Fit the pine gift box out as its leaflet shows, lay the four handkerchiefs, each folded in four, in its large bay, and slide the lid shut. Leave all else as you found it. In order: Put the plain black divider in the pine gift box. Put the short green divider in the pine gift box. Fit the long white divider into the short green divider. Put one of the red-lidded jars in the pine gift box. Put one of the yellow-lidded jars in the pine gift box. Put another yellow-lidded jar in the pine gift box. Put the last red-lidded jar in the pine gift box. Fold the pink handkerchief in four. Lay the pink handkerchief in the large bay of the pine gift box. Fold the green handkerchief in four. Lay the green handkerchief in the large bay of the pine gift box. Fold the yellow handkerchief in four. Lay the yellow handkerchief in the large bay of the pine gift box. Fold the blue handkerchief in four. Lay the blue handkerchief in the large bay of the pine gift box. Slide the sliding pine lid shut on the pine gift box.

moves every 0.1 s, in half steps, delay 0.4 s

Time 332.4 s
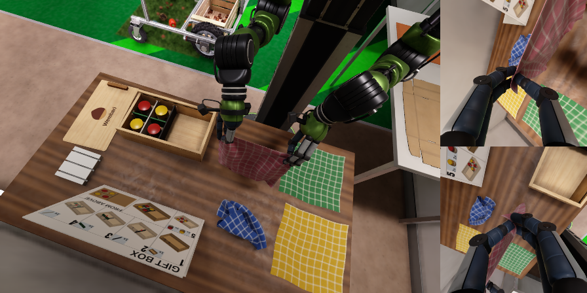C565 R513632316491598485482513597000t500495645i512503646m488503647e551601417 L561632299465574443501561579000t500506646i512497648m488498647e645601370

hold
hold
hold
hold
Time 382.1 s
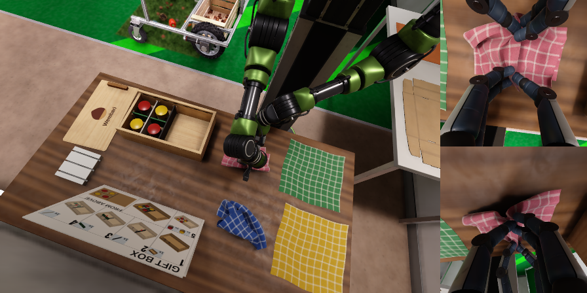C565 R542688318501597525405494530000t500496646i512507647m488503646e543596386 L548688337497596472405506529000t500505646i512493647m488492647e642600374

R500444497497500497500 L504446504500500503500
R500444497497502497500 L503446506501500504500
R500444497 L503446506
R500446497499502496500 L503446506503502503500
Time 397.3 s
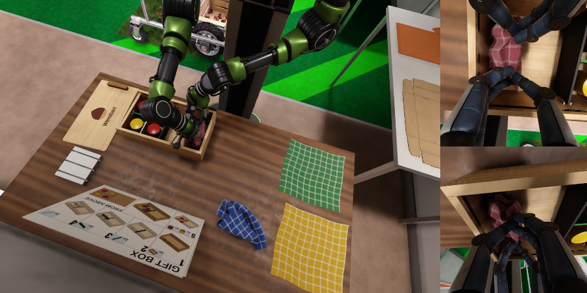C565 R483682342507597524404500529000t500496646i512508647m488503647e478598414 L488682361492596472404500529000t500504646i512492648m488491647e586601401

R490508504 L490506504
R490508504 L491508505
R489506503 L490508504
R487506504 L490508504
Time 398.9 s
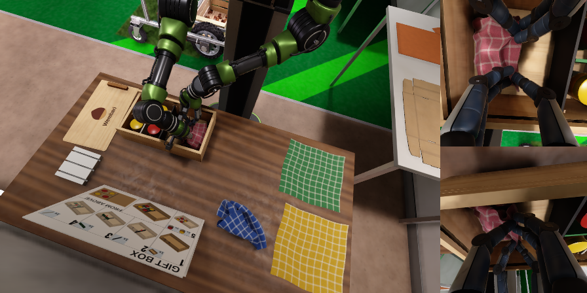C565 R475687344507597524404500529000t500496646i512508647m488503646e476597412 L481687363492596472404500529000t500504646i512492648m488491647e578601398

R489506503 L489506505
R490506504 L489506505
R489504505 L489506505
R489504505 L489504505
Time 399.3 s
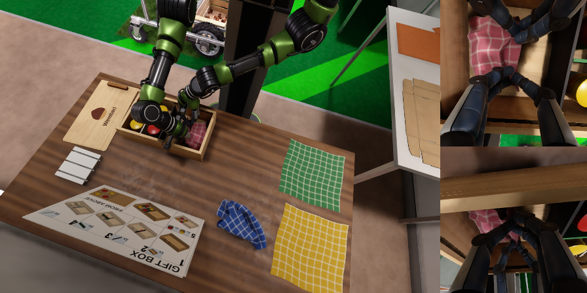C565 R473689345507597524404500529000t500496646i512508647m488503646e475597411 L479689363492596472404500529000t500504646i512492648m488491647e575601397

R489504505 L489504505
R489504505 L489504505
R489504505 L489504505
R489504505 L489504505
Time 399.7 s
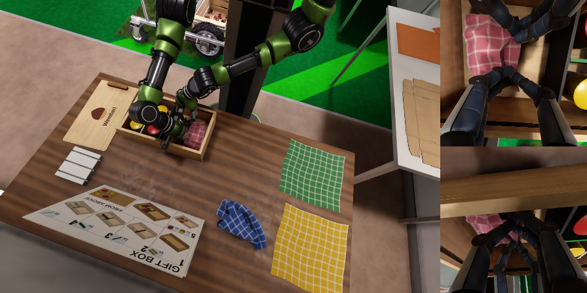C565 R471690345507597524404500529000t500496646i512508647m488503646e474597410 L476690364492596472404500529000t500504646i512492648m488491647e573600397

R490504504 L491502505
R491502503 L493502504
hold
hold
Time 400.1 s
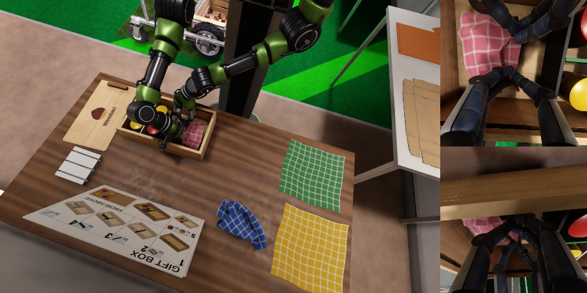C565 R469691346507597524404500529000t500496646i512508647m488503646e473597410 L474691364492596472404500529000t500504646i512492648m488491647e570600396

L500498503
hold
hold
hold
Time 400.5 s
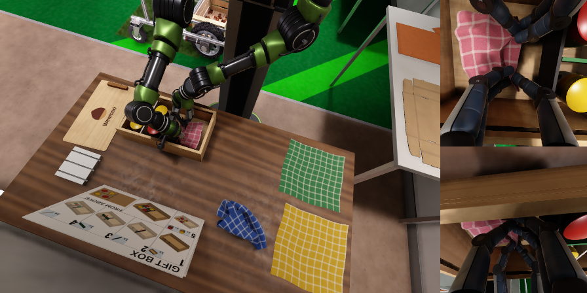C565 R467692346507597524404500529000t500496646i512508647m488503646e473596409 L473692365492596472404500529000t500504646i512492648m488491647e568599396

Rt500506496i500494497m500498498 Lt500493496i500506497m500506497
Rt500497498i500501498m500505499 Lt500502498i500499498m500500498
Rt500489499i500507499m500511500 Lt500511499i500493499m500494499
Rt500486500i500509500m500513501 Lt500513500i500491500m500492500
Rt500487500i500509500m500512501 Lt500512500i500491500m500492501
Rt500494500i500505500m500506500 Lt500506500i500495500
Ri500502500m500502500 Lt500502500m500498500
hold
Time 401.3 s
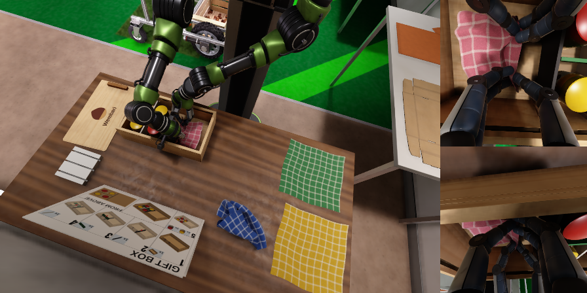C565 R467692346507597524404500529000t500493645i512509646m488507645e473596409 L473692365492596472404500529000t500507645i512491646m488490646e568599396

hold
Rt500498500i500502500m500502500 L501498501t500502500i500498500m500498500
R501496501 L501496501
R501490501 L501490501
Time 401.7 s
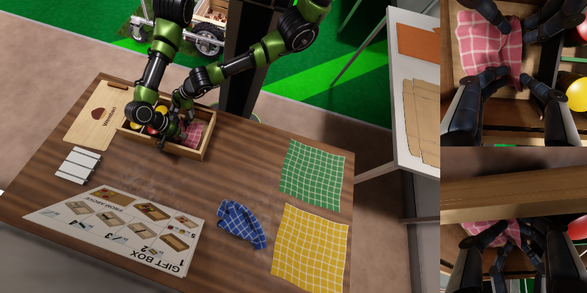C565 R467692346507597524404500529018t500482645i512517646m488517646e473596409 L473692365492596472404500529018t500518645i512483646m488483647e568599396

R500486503 L501486501
R500480503 L500482503
R500478503 L500480503
R500476503 L500476503499500501500
R500474500 L500474503
R500468500 L500468503
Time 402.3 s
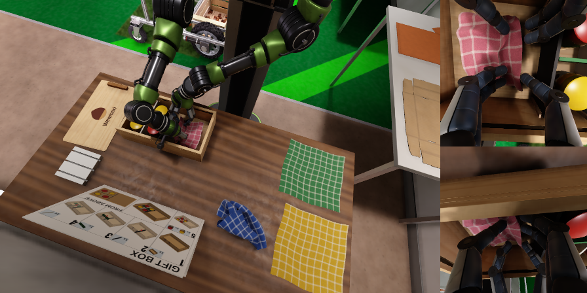C565 R467691346507597524404500529022t500480645i512519646m488519646e473597410 L472691365492596472404500529022t500520646i512481646m488481647e569599396

R501460501 L501460501
R501450501 L501448501
R503442503 L504442502
R503438500 L504438502
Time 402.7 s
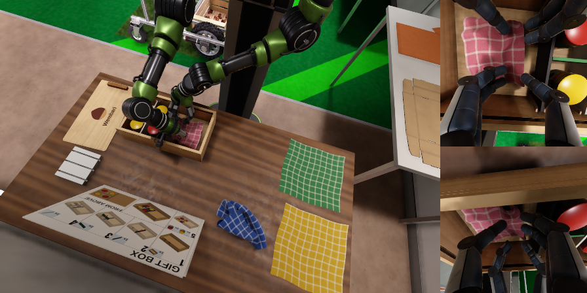C565 R466687347507597524404500529022t500480645i512519646m488519646e473597412 L472687365492596472404500529022t500520646i512481646m488481647e570600397

R504438502 L504438502
R503442500 L503442500
R503448500 L503450500
R503460500 L503460500
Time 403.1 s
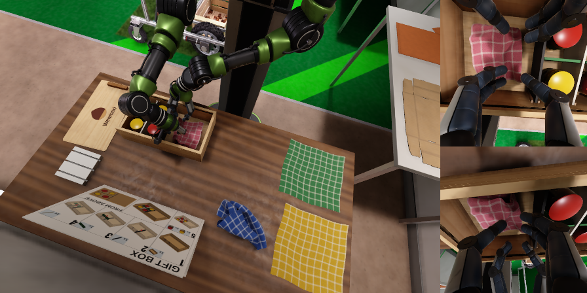C565 R466680346507597524404500529022t500480645i512519646m488519646e475598415 L472680365491596472404500529022t500520646i512481646m488481647e573600397

R504472502 L503472500
L501484501
hold
hold
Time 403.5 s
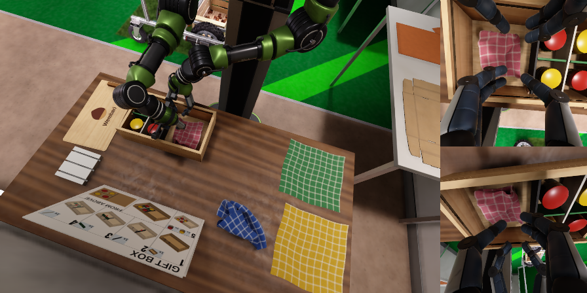C565 R467670346507597524404500529022t500480645i512519646m488519646e476599418 L472670365491596472404500529022t500520646i512481646m488481647e576601398

R501498501 L501498501
hold
hold
B500503500
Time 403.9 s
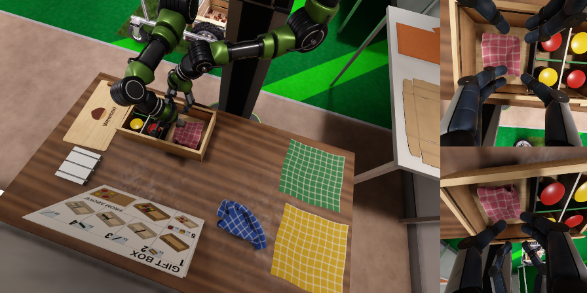C565 R467667346507597524404500529022t500480645i512519646m488519646e476599418 L472667365491596472404500529022t500520646i512481646m488481647e577601398

B500511500
B500522499
B500534499
B499544499
B499553499
B500559499
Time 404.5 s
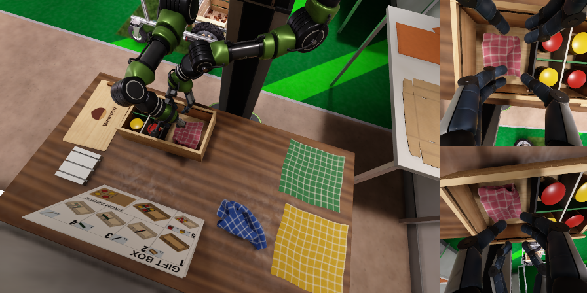C565 R468667346508597524404500529022t500480645i512519646m488519646e478599417 L473667365492596472404500529022t500520646i512481646m488481647e578601398

B500563499
B499565499
B499564498
B500561498
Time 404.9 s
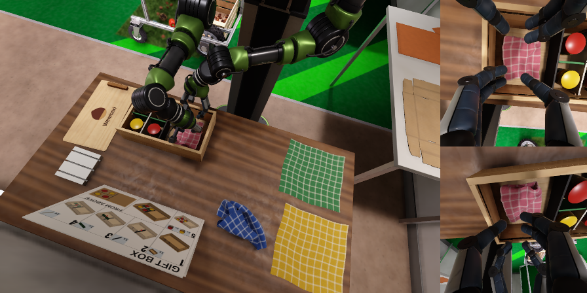C565 R485667340507597524404500529022t500480645i512519646m488519646e494599412 L491667359491596472404500529022t500520646i512481646m488481647e596601392

B500557499
B499551499
B499541499
B500531499
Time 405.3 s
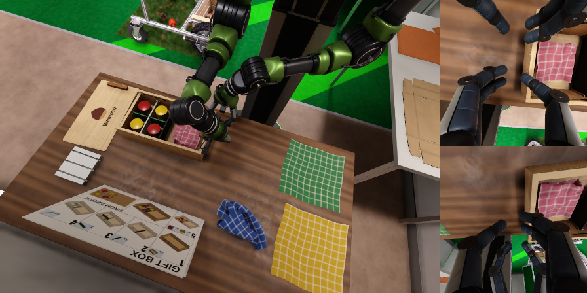C565 R511667331507597524404500529022t500480645i512519646m488519646e520599403 L517667350491596472404500529022t500520646i512481646m488481647e621601383

B500520500
hold
hold
hold
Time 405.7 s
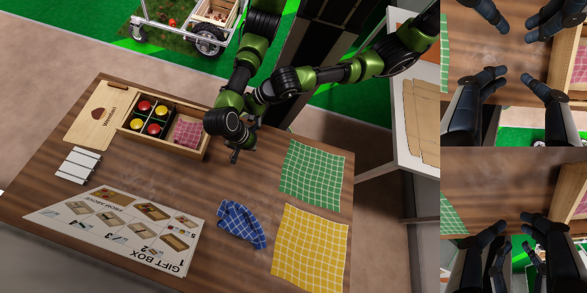C565 R532667324507597524405499530022t500480645i512519646m488519646e541599396 L538667343491596472405499530022t500520646i512481646m488481647e642601375

hold
hold
hold
R508498500499498501500t500495500i500505500m500505500 L514498498500502500500t500504500i500496500m500496500
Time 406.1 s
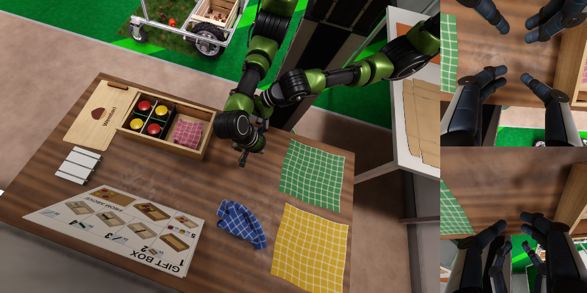C565 R536667323507597524405500530022t500480645i512519646m488519646e546599395 L542667341491596472405500530022t500520646i512481646m488481647e646601373

R507498499497496500500t500487500i500514500m500513500 L518500496500506500500t500512500i500487500m500487500
R510500499496492501500t500487500m500513500 L536500491500512497500t500513500i500486500m500487500
R516500496493490501500 L553502486500518494500m500490500
R521500493490486501500 L571502479499522493500i500495500
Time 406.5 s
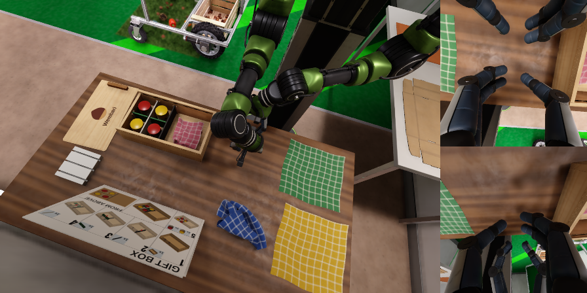C565 R536667323508597524405500530022t500480645i512519646m488519646e546599395 L542667342491596472405500530022t500520646i512481646m488481647e646601374

R526500492489484500500 L584502475499528493500
R527500491487482501500 L593504473499530493500
R530500491487480501500 L597504471500530492500
R530500491487480501500 L595504473500530492500
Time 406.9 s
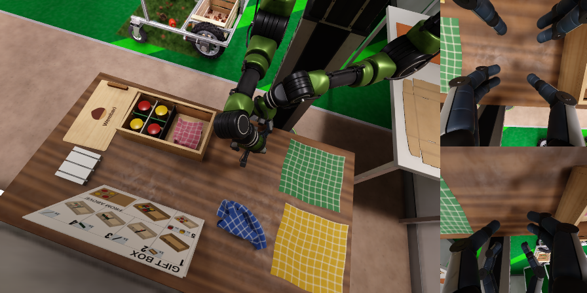C565 R537667323506597522404500526047t500467645i512531646m488531646e546599395 L547667340491596473406501535047t500533646i512469647m488469647e650601374

R528500492487480501500 L595504473500532492500
R527502494487482501500 L594504471500532492500
R527502494487482501500 L594504471499532490500
R528502495487480501500 L595504473499530490500
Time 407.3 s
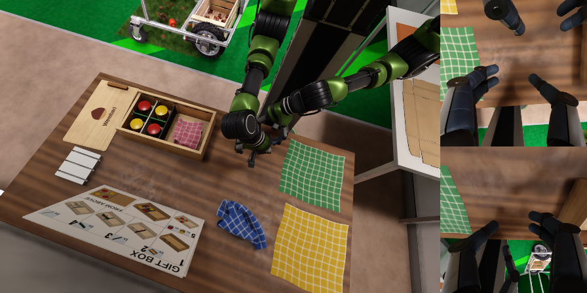C565 R541667321504599516401501517050t500466645i512533646m488533646e548600396 L561668335490596474413505550050t500534646i512467647m488467647e659601377

R530502494487480501500 L595504473499530490500
R530502494487480501500 L595504473499530490500
R531504495487480501500 L593506470499532490500
R538506497489474503500 L588508471499534490500
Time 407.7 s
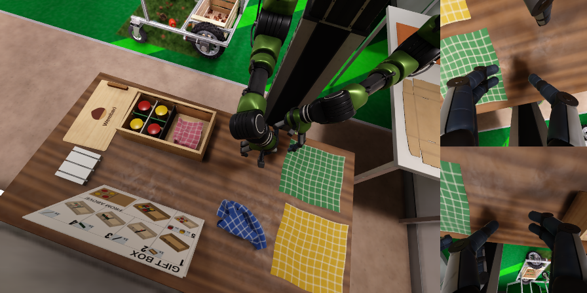C565 R546667319502600509400501506050t500466645i512533646m488533646e549600398 L577668330490596476424509565050t500534646i512467647m488467647e665601382

R547508497490466504500 L583510468499536490500
R555510497490458504500 L579510469497538489500
R559514499490456504500 L576512466497540489500
R562516502491454503500 L576514466499540487500
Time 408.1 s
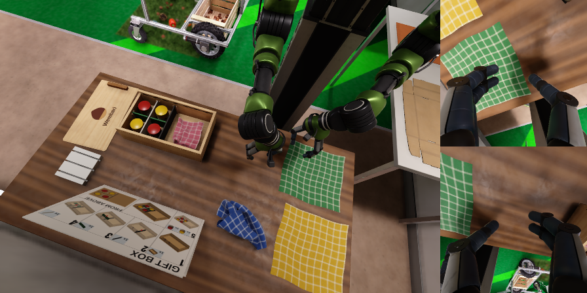C565 R551668317500600502400500494050t500466645i512533646m488533646e550600399 L592669326490597477437512577050t500534646i512467647m488467647e667600387

R562516504491454503500 L576514466499540487500
R562516504491454503500 L576514466499540487500
R562516504491454503500 L576514466497540489500
R562516504491454503500 L576514466497540489500
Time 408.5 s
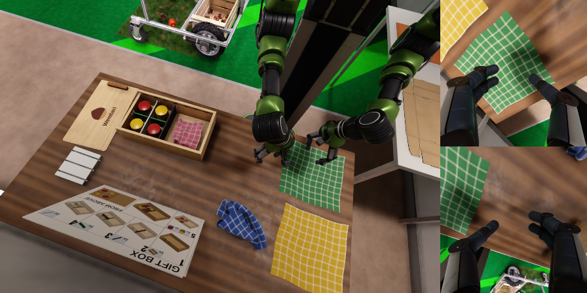C565 R559670316498600496404497473050t500466645i512533646m488533646e552600399 L606671320490597478456516589050t500534646i512467647m488467647e665600389

R562516504490454504500 L576514466497540489500
R562516504490454504500 L576516466497540489500
R559518507491456503500 L573518466497540489500
R554520507496458504500 L562520472500536489500
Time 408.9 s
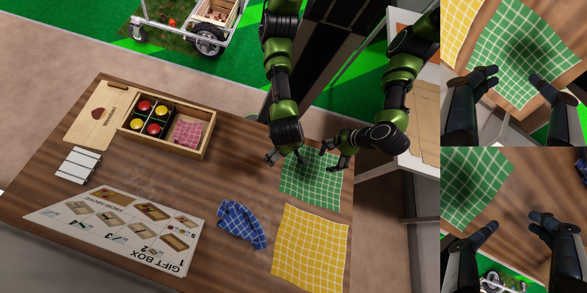C565 R569673317498600490414493449050t500466645i512533646m488533646e553600398 L618673314491597480479518596050t500534646i512467647m488467647e661601387

R549522508500462506500 L549522476502532490500
R544524508503466506500 L534524481504526490500
R539526509506470506500 L529524487506522492500
R535526511508472506500 L524526488506520492500
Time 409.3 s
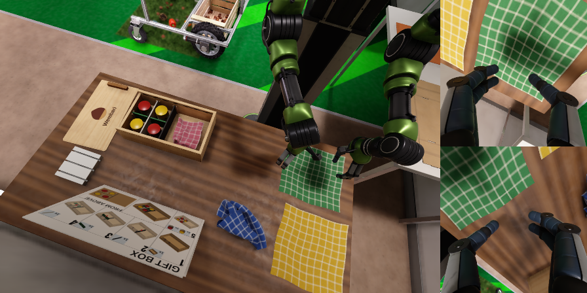C565 R579676317498599485431488429050t500466645i512533646m488533646e556600396 L630676309491598481503520598050t500534646i512467647m488467647e659601383

R535526511508472506500 L523526489507518493500
R529526511507474507500 L519524491507516493500
R528522509506478506500 L516520493506516494500
R520516509504484504500 L513516496504512496500
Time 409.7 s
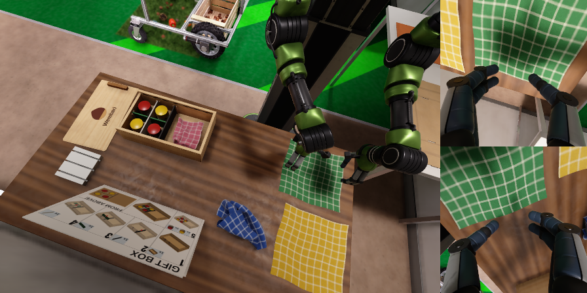C565 R587680318498599485448486416050t500466645i512533646m488533646e559599392 L638680305493598484520517597050t500534646i512467647m488467647e657601378

R514510506503488503500 L509510497503508497500
L504506499
hold
hold
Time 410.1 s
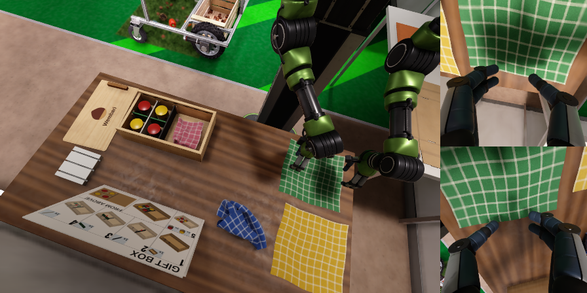C565 R592685319496599489461489408050t500466645i512533646m488533646e562597386 L641685303495599489530512595050t500534646i512467647m488467647e656601373

hold
hold
hold
L497498503
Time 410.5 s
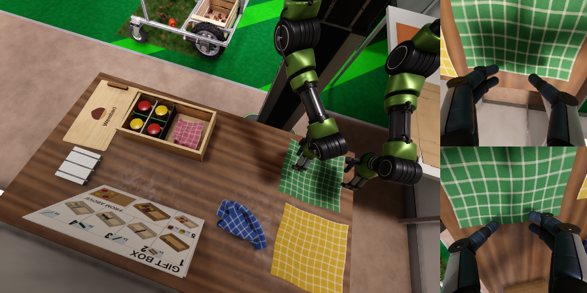C565 R594686320496599490466489406050t500466645i512533646m488533646e564596384 L642686303495599491533510594050t500534646i512467647m488467647e656601372

R497500503
hold
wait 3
R500500503 L500502503
R500504503501500499500 L500506503501500499500
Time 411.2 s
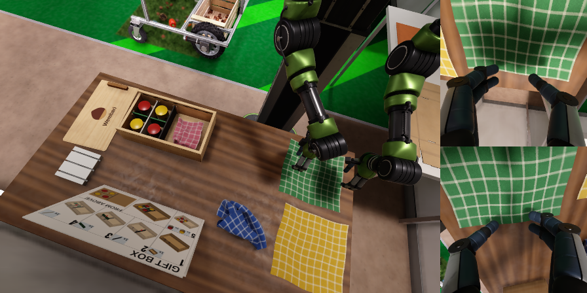C565 R594686320496599490466489406050t500466645i512533646m488533646e564596384 L642686303496599490533510594050t500534646i512467647m488467647e656601372

R497512503 L497512503
R497518503503500497500 L497518503503500497500
R494526503506500497500 L497526503504500496500
R496532504507500496500 L497532503507500496500
R494534503507500496500 L497534503507500496500
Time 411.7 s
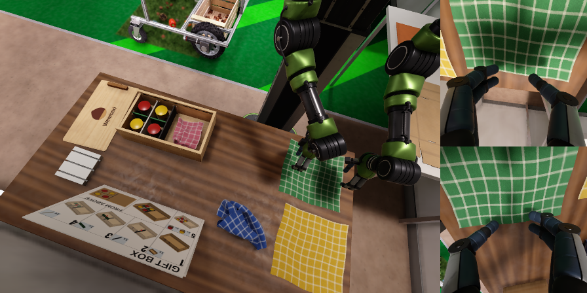C565 R594687320496599491466490406050t500466645i512533646m488533646e564596384 L642687303496599491533510594050t500534646i512467647m488467647e656601371

R496534504507500496500 L497534503506500497500
R494532503506500497500 L497530506506500497500
R496528504506500497500 L497526506506500497500
R496520504 L498520504
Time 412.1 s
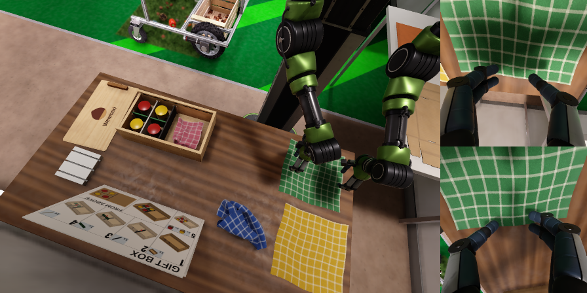C565 R593691320498600494466493406050t500466645i512533646m488533646e564595381 L642691303498600494534506594050t500534646i512467647m488467647e655601368

R497514506 L498514504
L499506501
hold
R499500501500500500500
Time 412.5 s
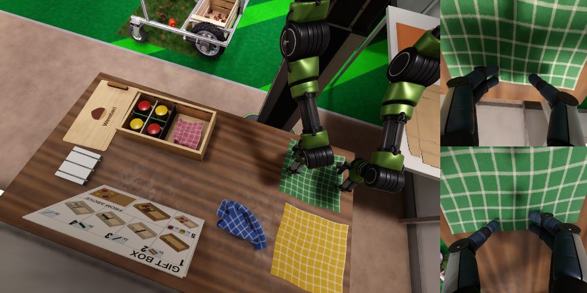C565 R593697321499600498466497406050t500466645i512533646m488533646e566592374 L641697303499600497534503594050t500534646i512467647m488467647e654600363

hold
hold
hold
L500500503
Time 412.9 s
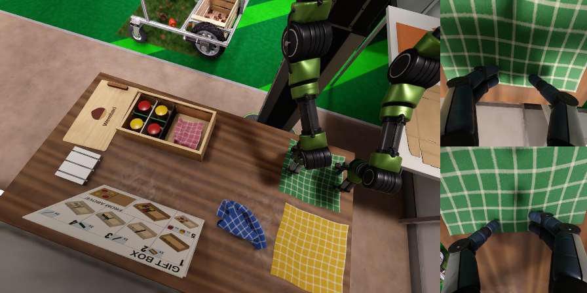C565 R592698321500600498466498406050t500466645i512533646m488533646e566591372 L641698303500600498534502594050t500534646i512467647m488467647e653600362

hold
R500500503 L500502503
R500502503
L499502501
R499502501
R499502501 L499502501
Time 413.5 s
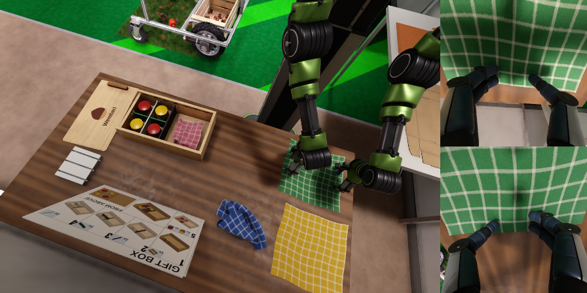C565 R592698321500600498466498406050t500466645i512533646m488533646e566590372 L641698303500600498534502594050t500534646i512467647m488467647e653600362

R499504501
L500502503
R500502503 L500502503
R500502503
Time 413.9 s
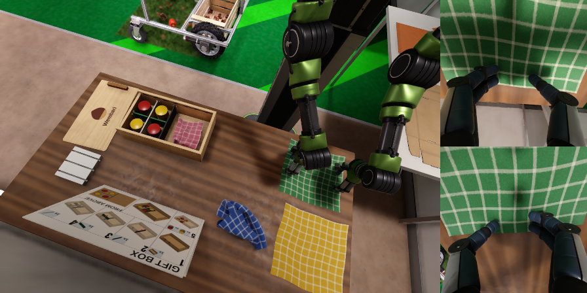C565 R592699321500600498466498406050t500466645i512533646m488533646e567590371 L641699303500600498534502594050t500534646i512467647m488467647e653600361

hold
Rt500499501
hold
hold
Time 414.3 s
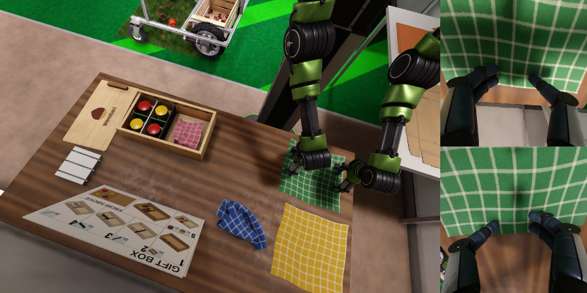C565 R592699321500600498466498406050t500466645i512533646m488533646e567589370 L641699303500600498534502594049t500534646i512467647m488467647e653600361

Rt500505500i500495500m500495500 Lt500495500i500505500m500505500
hold
Rt500505500m500495500 Lt500495500i500505500m500505500
R499500501t500505500i500495500m500495500 Lt500495500i500505500m500505500
Rt500505500i500495500m500495500 Lt500495500i500505500m500505500
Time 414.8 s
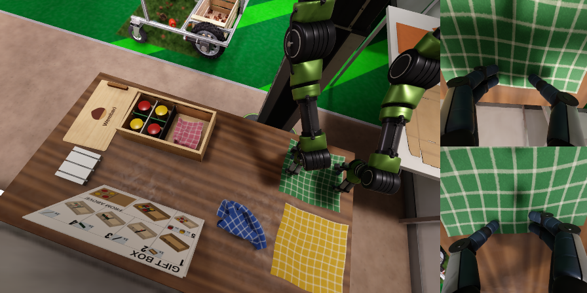C565 R592699321500600499466499406049t500466645i512533646m488533646e567589369 L641699303500600498534502594049t500534645i512467647m488467647e653600361

Rt500505500i500495500m500495500 Lt500495500i500505500m500505500
Rt500505500i500495500m500495500 L499500501t500495500i500505500m500505500
Rt500504500i500495500m500495500 Lt500495500i500505500m500505500
Rt500504500i500495500m500495500 Lt500495500i500505500m500505500
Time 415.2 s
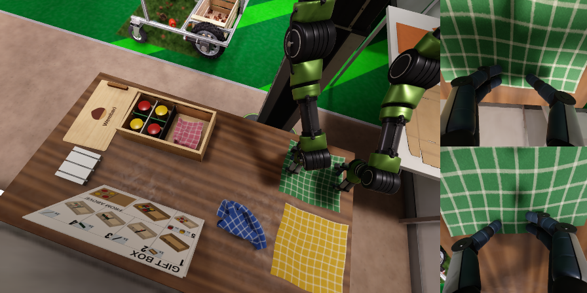C565 R593699321500600499466499406038t500472645i512527646m488527646e567589369 L641699304500600498534502594038t500529645i512473647m488473647e653600361

Rt500504500i500495500m500495500 Lt500495500i500505500m500505500
Rt500504500i500495500m500495500 Lt500496500i500505500m500505500
Rt500504500i500495500m500495500 Lt500496500i500505500m500505500
Rt500504500i500495500m500495500 Lt500496500i500505500m500505500
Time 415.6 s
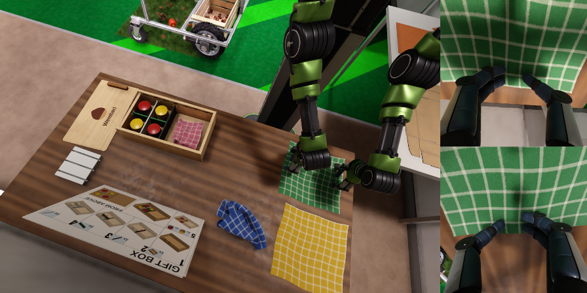C565 R592699321500600498466498406027t500477645i512521646m488521646e567589370 L641699303500600498534502594027t500523645i512479647m488479647e653600361

Rt500504500i500495500m500495500 Lt500496500i500505500m500505500
Rt500504500i500495500m500495500 Lt500496500i500505500m500506500
Rt500504500i500495500m500495500 Lt500496500i500505500m500506500
Rt500504500i500495500m500495500 L500502503t500496501i500505500m500506500
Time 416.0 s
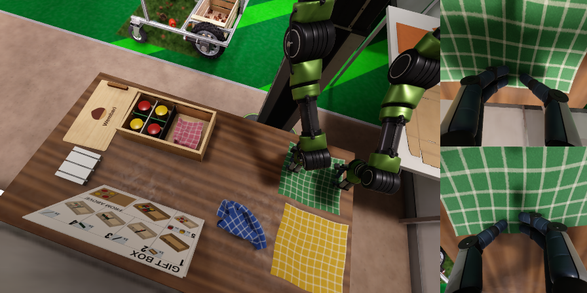C565 R592699321500600498466498406017t500481645i512515646m488515647e567589370 L641699303500600498534502594016t500518645i512485647m488485647e653600361

R500502503t500504501i500495500m500495500 Lt500496501i500505500m500506500
Rt500504501i500495500m500495500 Lt500495500i500505500m500506499
Rt500504500i500495500m500495500 L500500500t500494500i500505500m500507500
R499502501t500505500i500495500m500495500 Lt500494500i500506500
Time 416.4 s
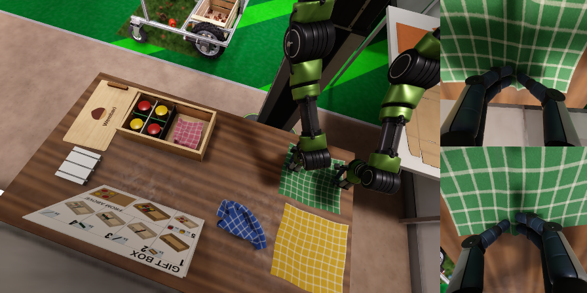C565 R592699321500600498466498406007t500486645i512510647m488510647e567589370 L641699303500600498534502594006t500514645i512490647m488490647e653600361

R499500501t500505500i500495500m500494500 L500502500t500494500m500504500
Rt500501500i500498500m500498500 Lt500495498i500504498m500505498
Rt500507497i500494497m500493497 L500502503t500489495i500509496m500510496
Rt500513494i500489495m500489495 Lt500484491i500513493m500514493
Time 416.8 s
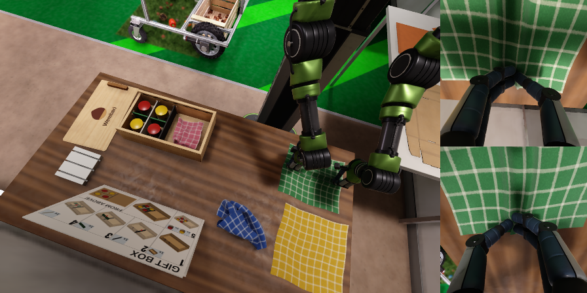C565 R593699321500600498466498406000t500490645i512504647m488505647e567589370 L641699304500600498534502594000t500509646i512495647m488496647e653600361

Rt500517491i500487493m500486493 Lt500482491i500515493m500515492
R498502504 L500500503
Rt500516492i500488494 Lt500485493i500513494
Lm500512494
